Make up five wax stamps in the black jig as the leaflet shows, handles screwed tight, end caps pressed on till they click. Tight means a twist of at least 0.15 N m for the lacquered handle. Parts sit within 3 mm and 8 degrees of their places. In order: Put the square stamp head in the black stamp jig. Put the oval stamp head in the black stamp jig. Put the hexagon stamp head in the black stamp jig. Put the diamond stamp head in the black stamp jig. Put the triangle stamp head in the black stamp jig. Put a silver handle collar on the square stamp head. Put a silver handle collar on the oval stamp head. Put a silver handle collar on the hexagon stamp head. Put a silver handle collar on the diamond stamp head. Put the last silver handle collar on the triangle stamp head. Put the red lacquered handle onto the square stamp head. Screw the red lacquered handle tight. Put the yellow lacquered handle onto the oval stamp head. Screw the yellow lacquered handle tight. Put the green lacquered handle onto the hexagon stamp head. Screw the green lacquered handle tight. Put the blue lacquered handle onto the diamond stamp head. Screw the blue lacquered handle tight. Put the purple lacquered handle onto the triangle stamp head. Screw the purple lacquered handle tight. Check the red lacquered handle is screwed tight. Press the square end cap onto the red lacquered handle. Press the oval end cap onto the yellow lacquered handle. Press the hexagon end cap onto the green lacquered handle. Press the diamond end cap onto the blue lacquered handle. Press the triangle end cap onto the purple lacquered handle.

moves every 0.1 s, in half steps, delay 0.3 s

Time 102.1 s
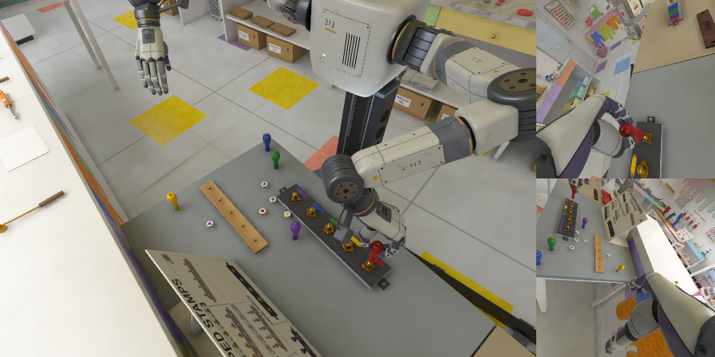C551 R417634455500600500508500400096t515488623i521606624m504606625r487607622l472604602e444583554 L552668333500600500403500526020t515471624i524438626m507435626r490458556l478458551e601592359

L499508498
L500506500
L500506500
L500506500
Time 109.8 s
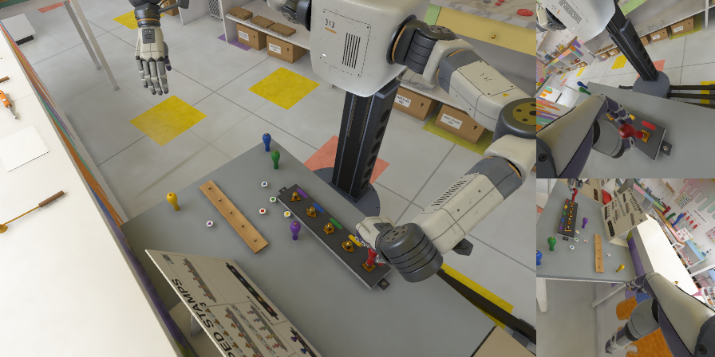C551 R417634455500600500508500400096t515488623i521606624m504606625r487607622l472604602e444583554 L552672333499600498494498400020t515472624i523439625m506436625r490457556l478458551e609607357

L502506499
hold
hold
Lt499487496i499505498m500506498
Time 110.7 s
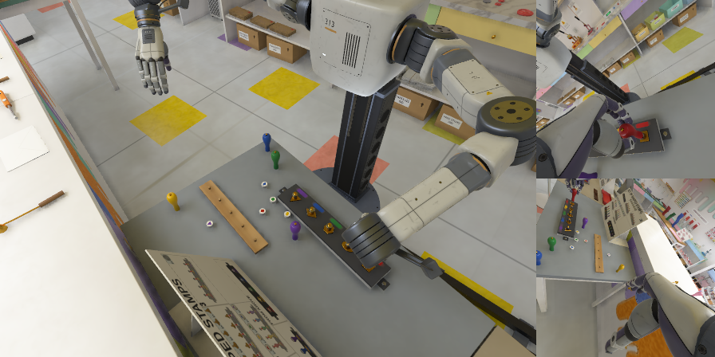C551 R417634455500600500508500400096t515488623i521606624m504606625r487607622l472604602e444583554 L552672333499600499446498416021t515473624i524438625m506436625r490457556l478458551e601605357

L500500500t500503500m500496500r500502506l501502505
Lt500501500r500501505l500502504
Lt500499500r500501503l501501506
L500500500500492500500r501502504
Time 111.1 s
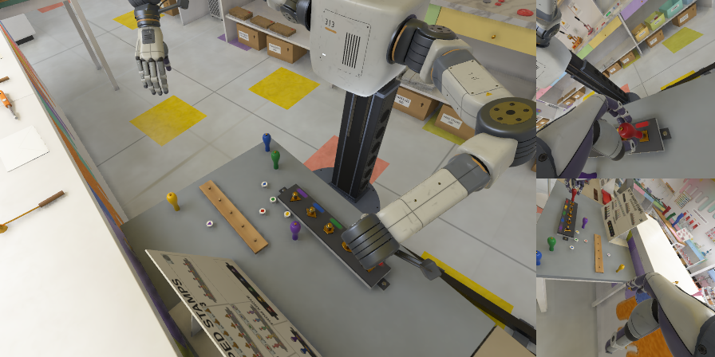C551 R417634455500600500508500400096t515488623i521606624m504606625r487607622l472604602e444583554 L552672333499600499445499416032t515478624i524432625m506430625r490458557l478459551e601605357

L500500500500478500500l501501504
L500500500500444500500r500501503l500500502
L499500498502410499500e544508505
L502498499503390501500r500499501l500500501
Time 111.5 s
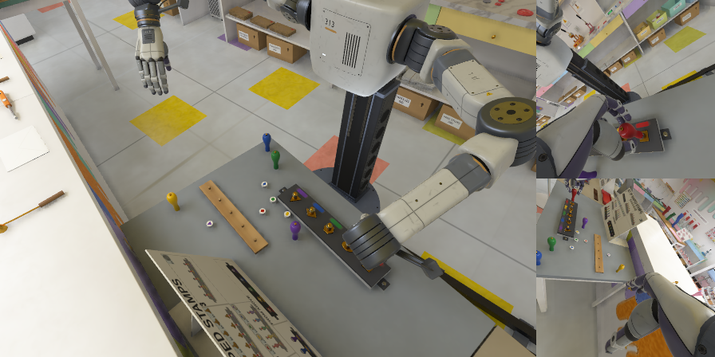C551 R417634455500600500508500400096t515488623i521606624m504606625r487607622l472604602e444583554 L552672333499600499449499414033t515477624i524429625m506429625r490460563l479460558e601606357

L502496499501386502500r500499501e583500513
L500498500500384500500
L498498501501386502500
L498498501501386502500
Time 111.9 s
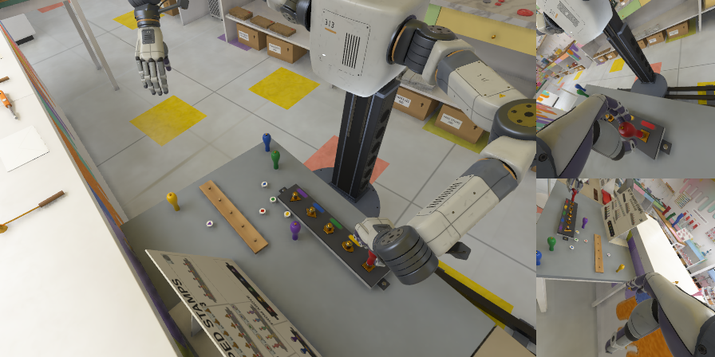C551 R417634455500600500508500400096t515488623i521606624m504606625r487607622l472604602e444583554 L552672333500600499511499401033t515477624i524429625m506429625r490460565l478461559e609607357

L500498500501386502500e600506543
L501496502501390502500
L499498503499400503500
L499500503499406503500
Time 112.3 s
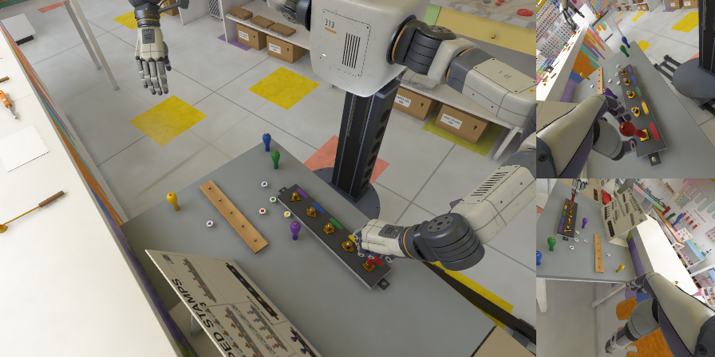C551 R417634455500600500508500400096t515488623i521606624m504606625r487607622l472604602e444583554 L552672333501600500580499440033t515477624i524429625m506429625r490460566l478461560e629609363

L498500501499414503500
L498498501498418501500
L498498501500422500500
L498500501501422502500
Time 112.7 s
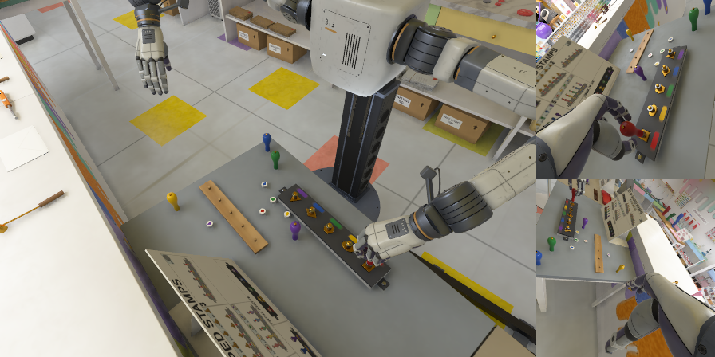C551 R417634455500600500508500400096t515488623i521606624m504606625r487607622l472604602e444583554 L552672333501600500600499499033t515477624i524429625m506429625r490460566l478461560e644611371

L498502501500422500500
L498500501498418501500
L497498499498412501500
L499500498500406500500
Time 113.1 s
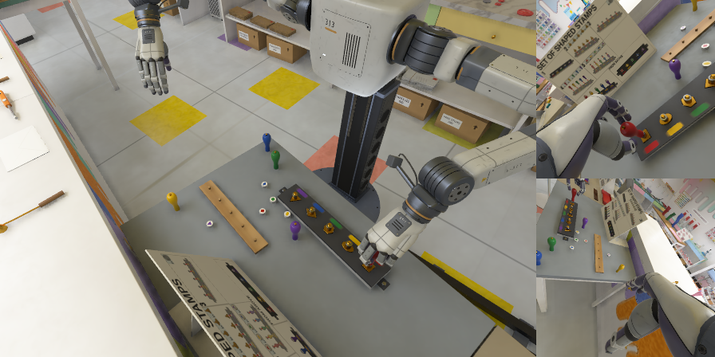C551 R417634455500600500508500400096t515488623i521606624m504606625r487607622l472604602e444583554 L552672333500600501581499559033t515477624i524429625m506429625r490460566l478461560e649612375

L497500499500396500500e424476455
L497500499499388498500
L499500496499386498500
L499502498501384497500e390476459
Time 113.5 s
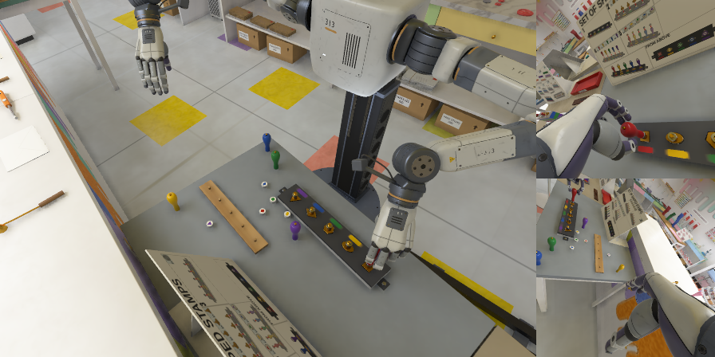C551 R417634455500600500508500400096t515488623i521606624m504606625r487607622l472604602e444583554 L552672333499600500529500596033t515477624i524429625m506429625r490460566l478461560e643611371

L500502500501384497500e389476468
L500498500501384497500
L500500500501384497500e414496484
L501500502504398499500e429486492
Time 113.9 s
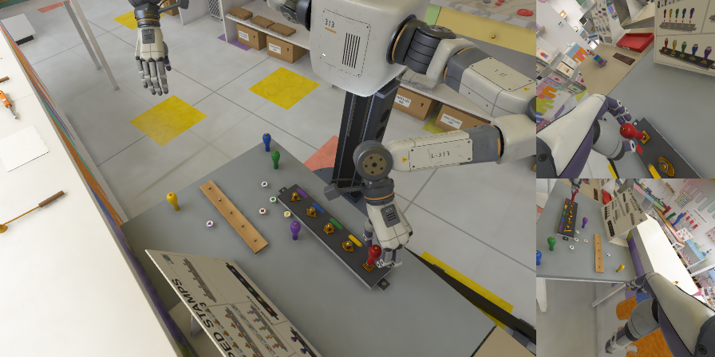C551 R417634455500600500508500400096t515488623i521606624m504606625r487607622l472604602e444583554 L552672333499600500450500587033t515477624i524429625m506429625r490460566l478461560e623606361

L498500501502440499500
L500498500
L503500501502496499500
hold
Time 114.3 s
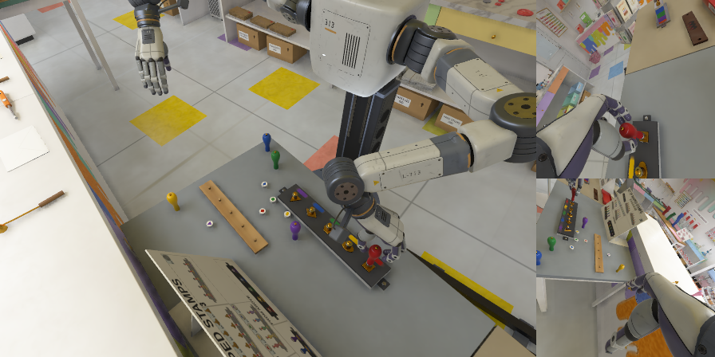C551 R417634455500600500508500400096t515488623i521606624m504606625r487607622l472604602e444583554 L552672333499600499404500529033t515477624i524429625m506429625r490460566l478461560e606604357

hold
Lt500495500i500504500m500504500
hold
Lt500495500i500504500m500504500
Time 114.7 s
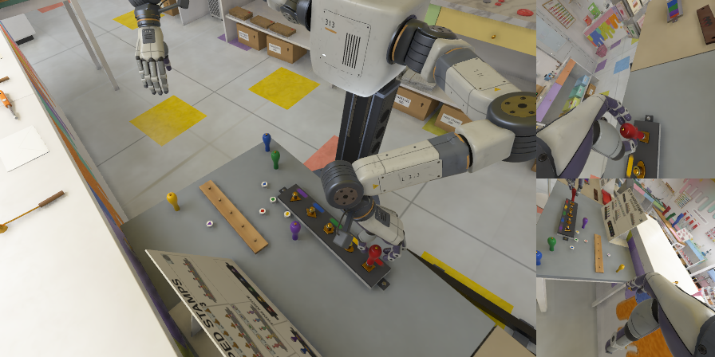C551 R417634455500600500508500400096t515488623i521606624m504606625r487607622l472604602e444583554 L552671333500600500403500525033t515477624i524429625m506429625r490460566l478461560e604603357

Lt500495500i500504500m500504500
Li500504500m500504500
Lt500499499i500499500m501500500
Lt501493498i500501500m500502499r500500499l500500499
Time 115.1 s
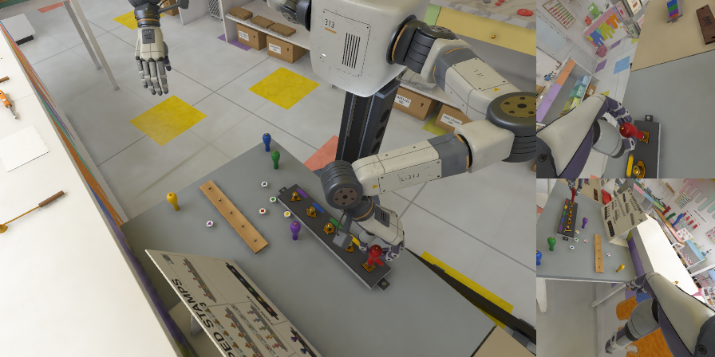C551 R417634455500600500508500400096t515488623i521606624m504606625r487607622l472604602e444583554 L552671333500600500403500525025t515473625i524434625m506433625r490460566l478461560e604603357

Lt501486496i499504499m500505498r500500497l501500497
L500500500500508500500t501484495i499507498m500507497
L498502501500534500500t501486496r500500497l501499497
L498504501500562500500t501486496i499508498m500509497r500500497l501500497
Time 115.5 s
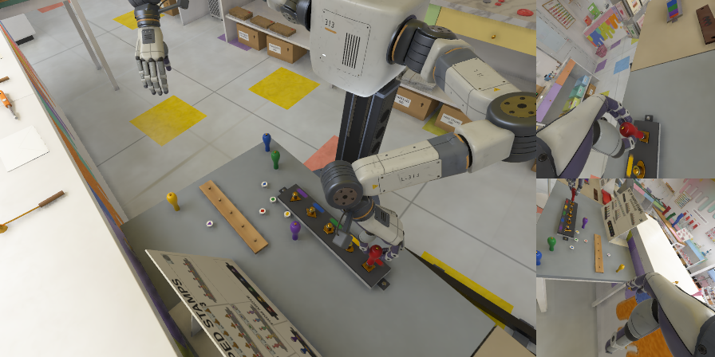C551 R417634455500600500508500400096t515488623i521606624m504606625r487607622l472604602e444583554 L552671333500600500403500525022t515471624i524434625m506433625r490460565l478461559e604603357

L499502503500586500500e550492508
L501502502500602500500r500500497l500500498
L500502500500608500500
L500502500500610500500m500507498r500499497l500500498e597512527
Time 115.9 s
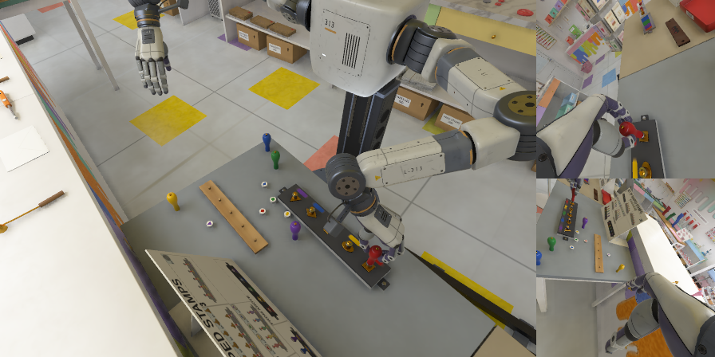C551 R417634455500600500508500400096t515488623i521606624m504606625r487607622l472604602e444583554 L551672333500600500416500554020t516470624i524435625m506434625r490460561l479461555e607603358

L501502502500610500500
L501502502501612502500l500499498
L503504501501606502500
L503504501501602502500t500486496r499499499
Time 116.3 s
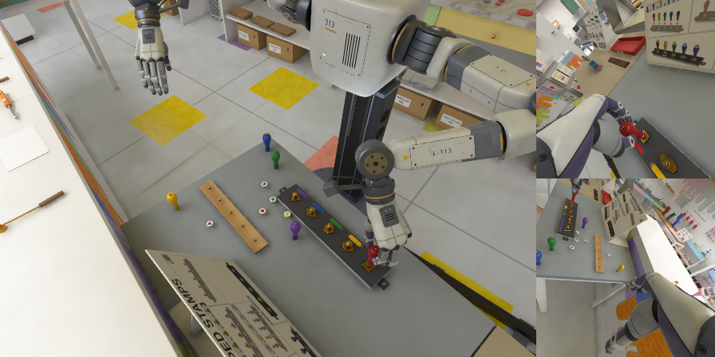C551 R417634455500600500508500400096t515488623i521606624m504606625r487607622l472604602e444583554 L551672333501600500478500598020t516470624i524435625m506434625r491460558l479460553e624603361

L502502499501594502500
L501502497501588502500r499499499l500499499
L502504499501582502500
L502504499501578502500
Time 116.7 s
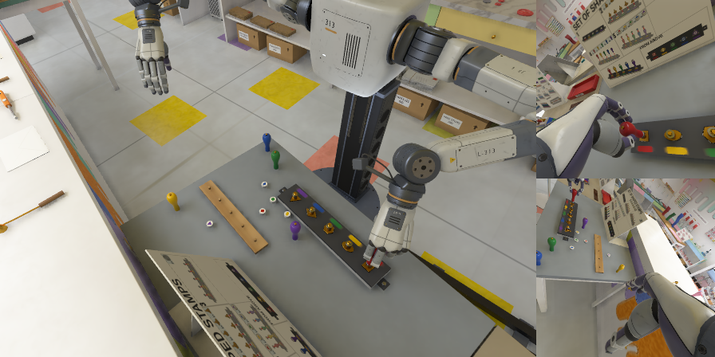C551 R417634455500600500508500400096t515488623i521606624m504606625r487607622l472604602e444584554 L551672334501600500551499586020t516470624i524435625m506434625r490459557l478459552e643610370

L502502499501578502500r500498499
L501502497502578499500
L501502497502580499500
L499502498503582501500
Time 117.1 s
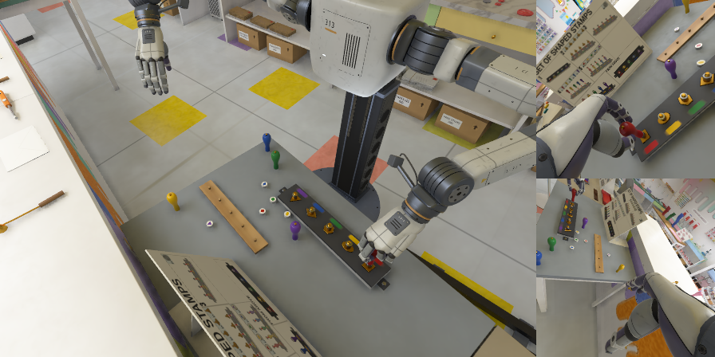C551 R417634455500600500508500400096t515488623i521606624m504606625r487607622l472604602e444584554 L552672334501600500590500543020t516470624i524435625m506434625r490458556l478459551e649612375

L499502498501592502500
L499502498500602500500
L499504498500610500500
L499504498502614499500e399492456
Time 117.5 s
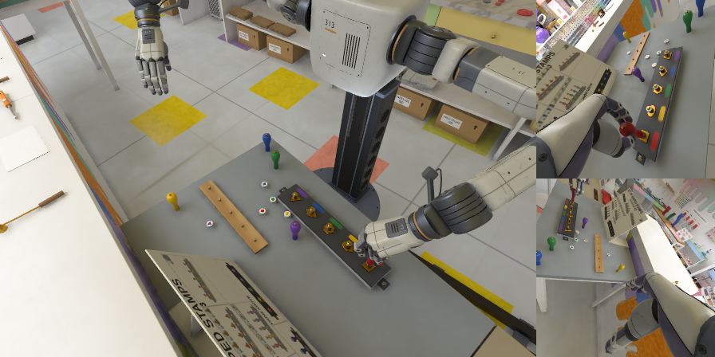C551 R417634455500600500508500400096t515488623i521606624m504606625r487607622l472604602e444583554 L552672334500600500599500487020t516470624i524436625m506434625r490457555l478458551e644611371

L500502500501612497500
L500502500499612498500
L499504498499612498500e396486476
L499504498499610496500
